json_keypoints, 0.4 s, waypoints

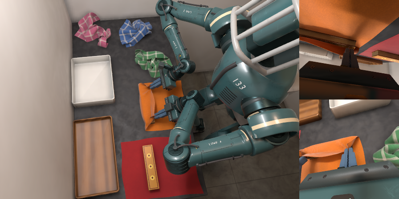R 354 -146 53, 68 0 -73, 1 -100 0, 2. L 357 12 54, 70 0 -71, -1 100 -1, 2. Camera 511 372 1063, -12 -40 -91, -99 15 6
{"right": {"points": [271.9, -146.9, 140.1, 353.9, -135.5, 52.6, 354.1, -157.3, 52.6]}, "left": {"points": [272.9, 11.9, 139.0, 357.3, 22.5, 53.6, 357.5, 0.5, 53.9]}}

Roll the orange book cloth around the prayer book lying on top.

{"right": {"points": [271.2, -146.9, 139.6, 353.7, -136.5, 52.5, 353.9, -156.5, 52.6]}, "left": {"points": [271.7, 11.4, 137.3, 356.3, 21.3, 52.2, 356.4, 1.0, 52.4]}}
